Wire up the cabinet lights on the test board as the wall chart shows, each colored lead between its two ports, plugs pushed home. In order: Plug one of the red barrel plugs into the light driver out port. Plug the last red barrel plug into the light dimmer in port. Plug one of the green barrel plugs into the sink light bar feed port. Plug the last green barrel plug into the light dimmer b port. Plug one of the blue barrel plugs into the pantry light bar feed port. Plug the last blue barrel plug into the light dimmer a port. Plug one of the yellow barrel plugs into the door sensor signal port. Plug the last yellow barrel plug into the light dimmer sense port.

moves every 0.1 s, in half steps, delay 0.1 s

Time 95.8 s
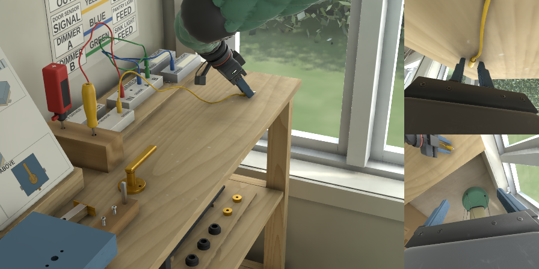C528 R567614666500600500565500576110e645467707 L525695674553582522461500592029e505594547

hold
L503498500500500500470
hold
hold
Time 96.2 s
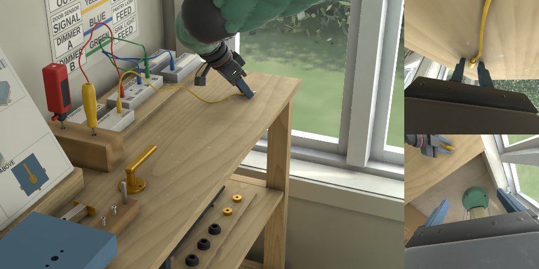C528 R567614666500600500565500576110e645467707 L525695674553582522461500592028e505594547

hold
L501496498502500501500
L501476498501502506500
L500450497500504513500
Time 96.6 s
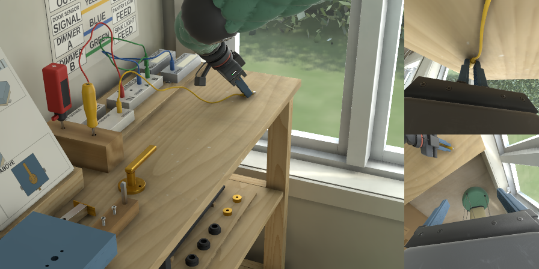C528 R567614666500600500565500576110e645467707 L525695674552582522461500592011e505594547

L487424497502510527500e476434511
L471414492500516538500
L443424488500520548500
L424454483499520553500
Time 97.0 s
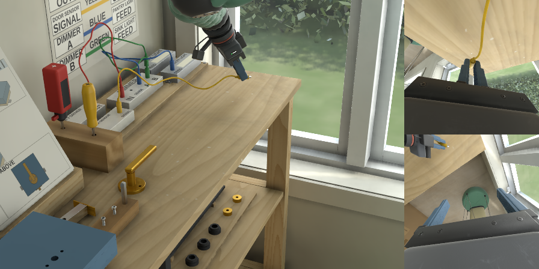C528 R567614666500600500565500576110e645467707 L520680673536591519470492595011e500581546

L408474481499520556500e488438519
L401484480499520556500e492446519
L396486479499522556500e495456516
L398488478500522558500e496462515
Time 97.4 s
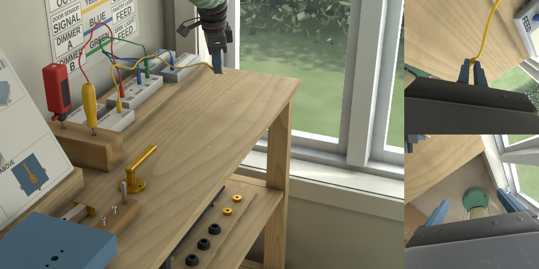C528 R567614666500600500565500576110e644467707 L501676669501599516489484598011e496565546

L401488478501520557500e497470513
L402486479501520557500
L401486480499522556500
L401488480499522556500
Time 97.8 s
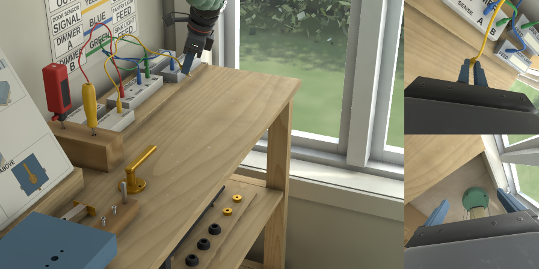C528 R567614666500600500565500576110e645467707 L480674665465592519511483598011e494557546

L399490479501522557500
L401492480501520557500
L407504488500518551500
L414520499500518546500e515544527
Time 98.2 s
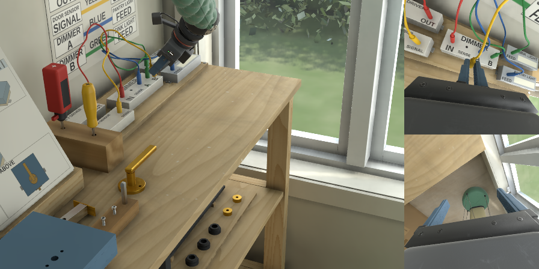C528 R567614666500600500565500576110e645467707 L459672661436572527530492595011e493556544

L437530506501514534500e517548539
L459530511501508521500e519548538
L479520507501504511500e515540527
hold
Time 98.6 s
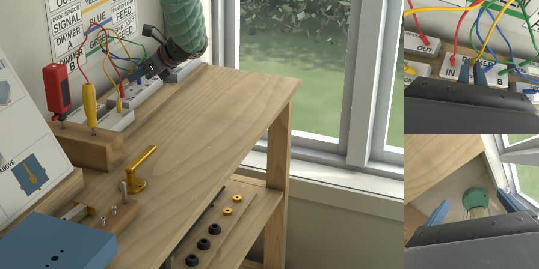C528 R567614666500600500565500576110e644467707 L446678662425558532539499592011e495562547

L503498500
hold
hold
hold
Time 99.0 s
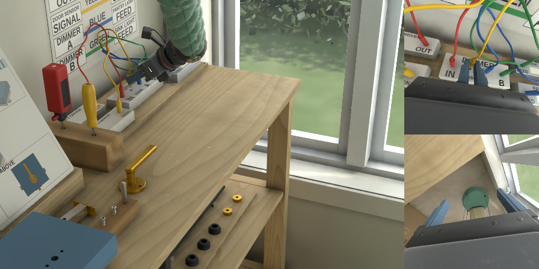C528 R567614666500600500565500576110e644467707 L445679662425557533540499592011e496564547

hold
L503498502
hold
L504496501
hold
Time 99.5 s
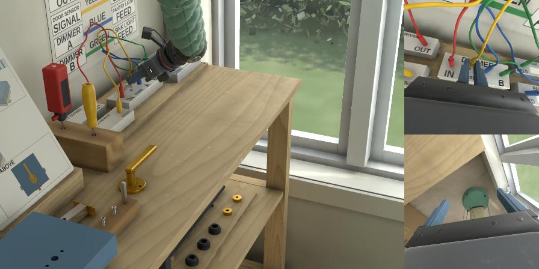C528 R567614666500600500565500576110e644467707 L446679663425557533540499592011e496564548

hold
L501500498
L501504498
L504506498
L503506500e509532507
L503508500e510542503
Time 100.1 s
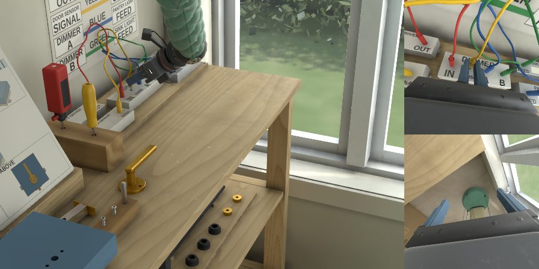C528 R567614666500600500565500576110e644467707 L446680663425557533540499592011e496565548

L502512497e511542506
L502514497e511536511
L502520497
hold
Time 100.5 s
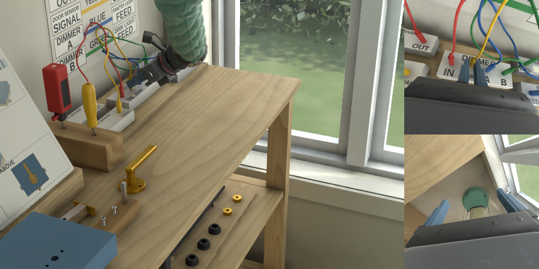C528 R567614666500600500565500576110e644467707 L446682663424556533540499592011e497570546

hold
L501508498
hold
hold
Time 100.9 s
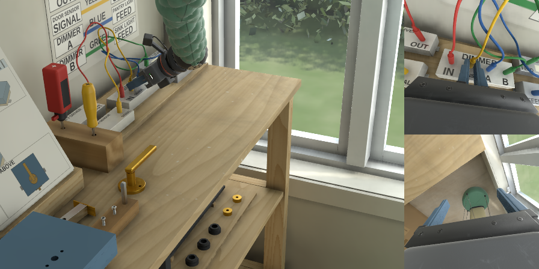C528 R567614666500600500565500576110e644467707 L446683663424556533540499592011e497571546

L501500498
L501492498
hold
hold
hold
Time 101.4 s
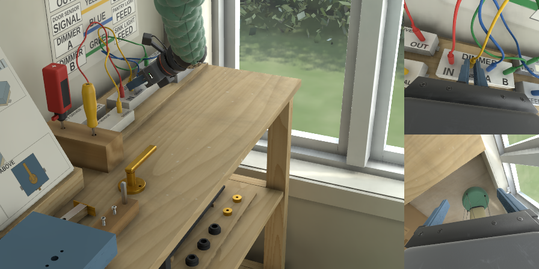C528 R566615666500600500565500576110e644467707 L446683663425557533540499592011e497571546

hold
hold
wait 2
L503494500500500500500
hold
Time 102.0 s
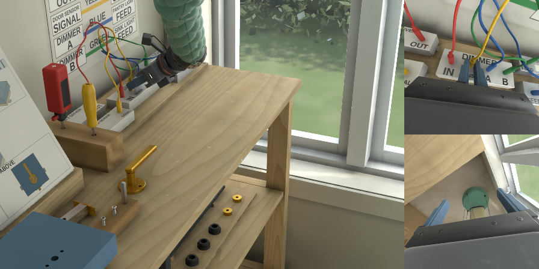C528 R567614666500600500565500576110e645467707 L446683663425558533540499592011e497570546

hold
hold
L503496500500500503521
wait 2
L504496498500500500500
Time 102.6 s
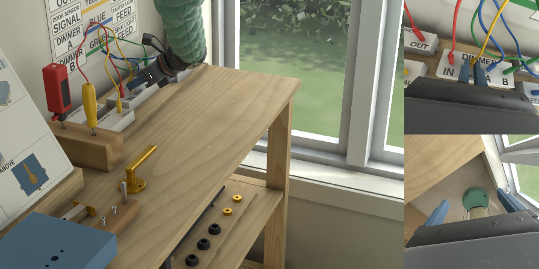C528 R567614666500600500565500576110e644467707 L445683663425557533540499592019e497571546

hold
hold
L510490497
L527476488499498502500
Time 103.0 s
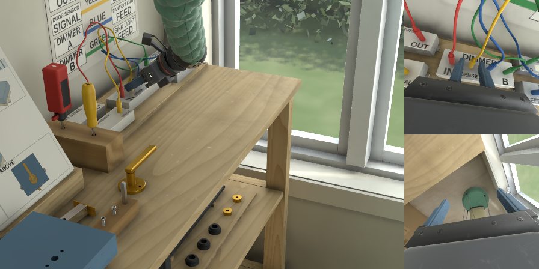C528 R567614666500600500565500576110e644467707 L446683662425557533540499592032e497571545

L545456475
L559442457
L560434437e482464445
L545432414e481458424
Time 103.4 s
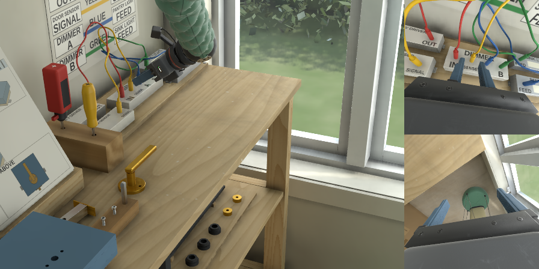C528 R567614666500600500565500576110e644467707 L453676658425557532539499592032e494566539

L528436403e484460414
L519442408e489466417
L518452422e494474434
L513462442e496478453
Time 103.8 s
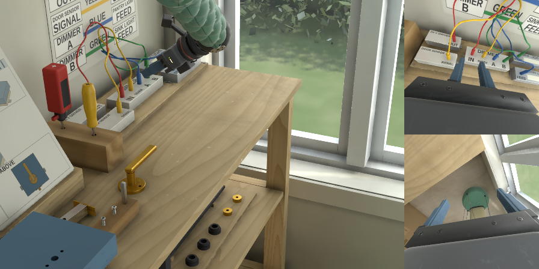C528 R567614666500600500565500576110e644467707 L461663640425557533539499592032e491556520

L510472462
hold
L504494495
hold
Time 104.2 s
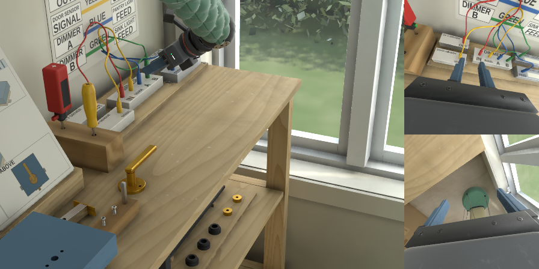C528 R567614666500600500565500576110e645467707 L462658631425557532539499592032e490552511

hold
hold
hold
L504494498
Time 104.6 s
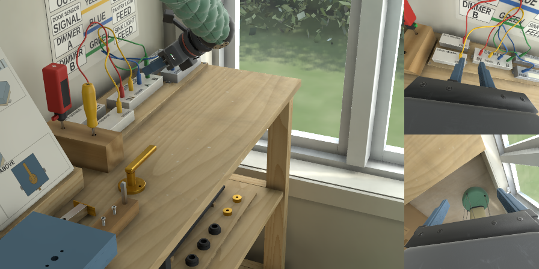C528 R567614666500600500565500576110e645467707 L462658631425557532539500592032e490552511

hold
hold
hold
hold
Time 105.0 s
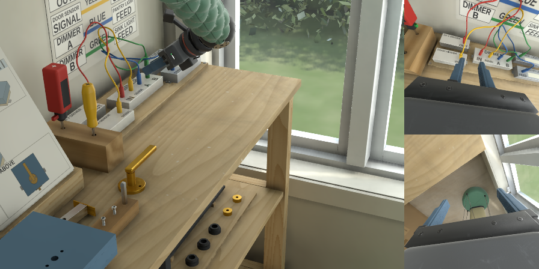C528 R567614666500600500565500576110e645467707 L462657630425557532539499592032e490552510

hold
hold
hold
hold
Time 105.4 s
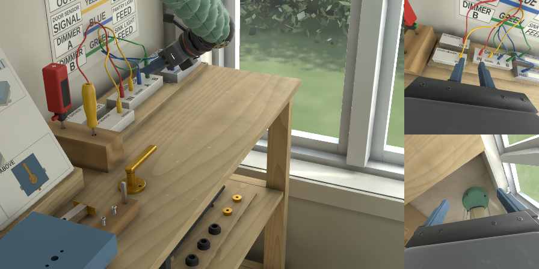C528 R567614666500600500565500576110e645467707 L462658631425557532539499592032e490552510

hold
hold
hold
hold
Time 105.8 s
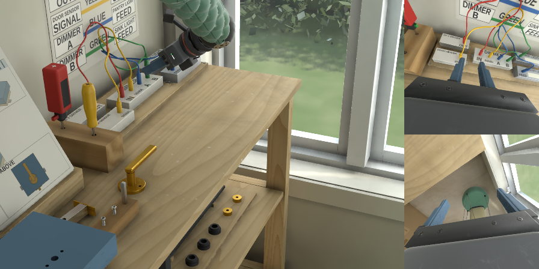C528 R567614666500600500565500576110e645467707 L462658630425557532539499592032e490552510

done
